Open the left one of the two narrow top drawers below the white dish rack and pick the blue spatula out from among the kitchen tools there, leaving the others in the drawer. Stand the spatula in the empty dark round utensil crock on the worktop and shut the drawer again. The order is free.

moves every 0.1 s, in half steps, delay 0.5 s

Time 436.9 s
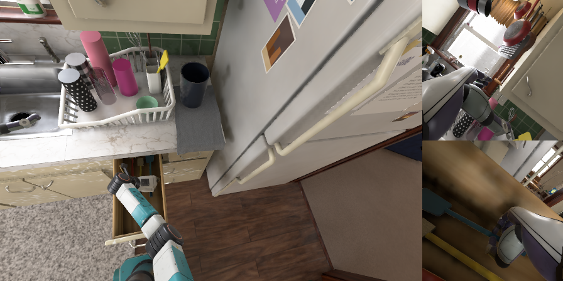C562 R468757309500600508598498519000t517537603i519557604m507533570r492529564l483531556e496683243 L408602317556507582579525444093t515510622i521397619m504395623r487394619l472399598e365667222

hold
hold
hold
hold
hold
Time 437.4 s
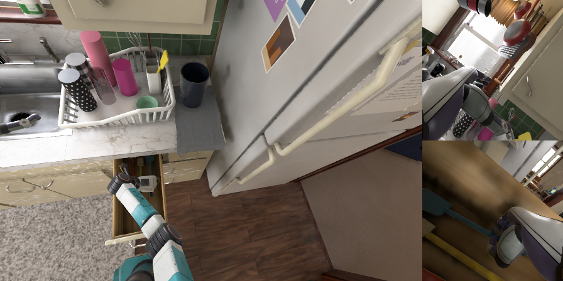C562 R468757309500600508598498519000t517537603i519557604m507533570r492529564l483531556e496683243 L408602317556507582579525444093t515510622i521397619m504395623r487394619l472399598e365667222

hold
hold
hold
hold
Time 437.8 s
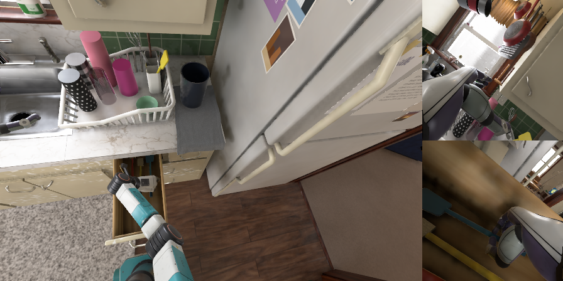C562 R468757309500600508598498519000t517537603i519557604m507533570r492529564l483531556e496683243 L408602317556507582579525444093t515510622i521397619m504395623r487394619l472399598e365667222

hold
hold
hold
hold
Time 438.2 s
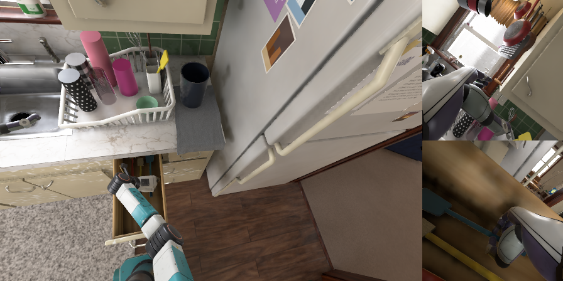C562 R468757309500600508598498519000t517537603i519557604m507533570r492529564l483531556e496683243 L408602317556507582579525444093t515510622i521397619m504395623r487394619l472399598e365667222

hold
hold
hold
hold
hold
